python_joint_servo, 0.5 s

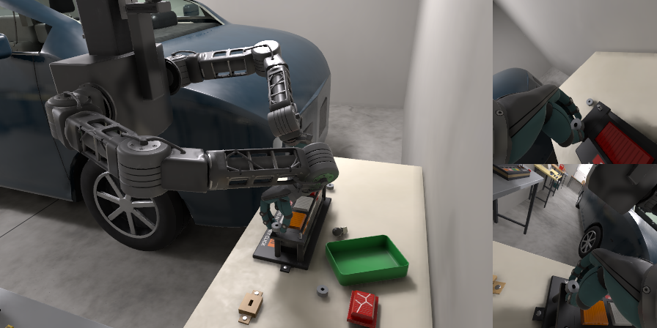R joints 84 27 -93 63 118 -103 -122, 540 -167 968, 1 0 -100, -94 35 -1, 18, tips 16 29 124, 24 64 125, 6 61 125, -10 43 56. L joints 98 21 -111 93 75 -102 144, 541 133 973, 0 0 -100, -28 -96 0, 18, tips 15 -28 124, 24 -60 125, 6 -62 125, -10 -44 55. Torso joints 370. Base. Camera 770 -866 1517, -36 82 -45, 93 37 -6
right.servo_j([1.464, 0.476, -1.615, 1.101, 2.061, -1.792, -2.133])
right.gripper.move(0.018)
right.move_thumb(0.016, 0.029, 0.124)
right.move_index(0.024, 0.064, 0.125)
right.move_middle(0.006, 0.061, 0.125)
right.move_ring(-0.010, 0.043, 0.056)
left.servo_j([1.709, 0.372, -1.938, 1.626, 1.312, -1.780, 2.520])
left.gripper.move(0.018)
left.move_thumb(0.015, -0.028, 0.124)
left.move_index(0.024, -0.060, 0.125)
left.move_middle(0.006, -0.062, 0.125)
left.move_ring(-0.010, -0.044, 0.055)
torso.move(0.370)
base.move(0.000, 0.000, 0.000)

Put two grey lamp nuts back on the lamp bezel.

right.servo_j([1.460, 0.479, -1.615, 1.100, 2.057, -1.790, -2.138])
right.gripper.move(0.003)
right.move_thumb(0.017, 0.044, 0.120)
right.move_index(0.022, 0.055, 0.122)
right.move_middle(0.006, 0.055, 0.122)
left.servo_j([1.704, 0.367, -1.938, 1.622, 1.310, -1.780, 2.523])
left.gripper.move(0.004)
left.move_thumb(0.016, -0.042, 0.120)
left.move_index(0.023, -0.054, 0.123)
left.move_middle(0.006, -0.054, 0.122)
